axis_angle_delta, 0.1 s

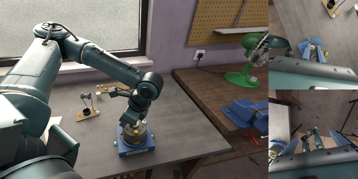R 351 -261 284, 1 0 -100, -37 -93 0, 110. L 321 241 146, -10 41 -91, 97 24 0, 19. Base. Camera 101 48 525, 66 44 -61, 55 -83 0

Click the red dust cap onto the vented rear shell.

right position: 0.0 0.0 0.0
left position: 2.5 1.5 2.5; rotation: 0.00 0.00 -1.00 4.1; gripper: 1.9
base: 0.0 0.0 0.0
